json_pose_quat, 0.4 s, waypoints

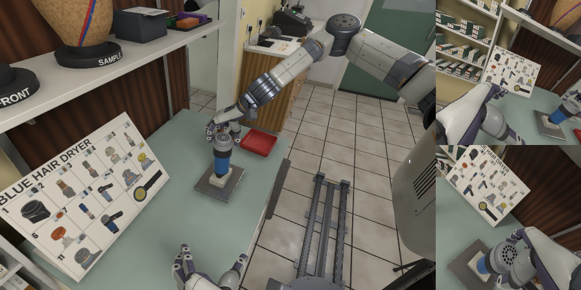R 599 -97 206, 0 0 -100, 98 21 0, 73, tips 15 3 124, 23 91 126, 7 91 126, -10 40 66, -21 39 59. L 449 274 234, 30 -82 -50, -94 -34 0, 96, tips 15 12 123, 21 -106 124, 4 -106 125, -13 -107 122, -28 -104 102. Base. Camera 364 458 688, 32 -70 -64, -90 -44 3
{"right": {"position": [0.599, -0.097, 0.206], "rotation": [0.001, 0.628, 0.778, -0.002], "gripper": 0.073, "thumb": [0.015, 0.003, 0.124], "index": [0.023, 0.091, 0.126], "middle": [0.007, 0.091, 0.126], "ring": [-0.010, 0.040, 0.066], "little": [-0.021, 0.039, 0.059]}, "left": {"position": [0.449, 0.274, 0.234], "rotation": [0.288, 0.708, -0.496, 0.411], "gripper": 0.096, "thumb": [0.015, 0.012, 0.123], "index": [0.021, -0.106, 0.124], "middle": [0.004, -0.106, 0.125], "ring": [-0.013, -0.107, 0.122], "little": [-0.028, -0.104, 0.102]}, "base": [0.000, 0.000, 0.000]}

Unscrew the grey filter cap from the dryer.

{"right": {"position": [0.600, -0.095, 0.207], "rotation": [0.001, 0.910, 0.415, 0.000], "thumb": [0.015, 0.002, 0.124], "little": [-0.021, 0.039, 0.060]}, "left": {"position": [0.449, 0.276, 0.234], "rotation": [0.289, 0.708, -0.496, 0.411]}, "base": [0.000, -0.001, 0.000]}
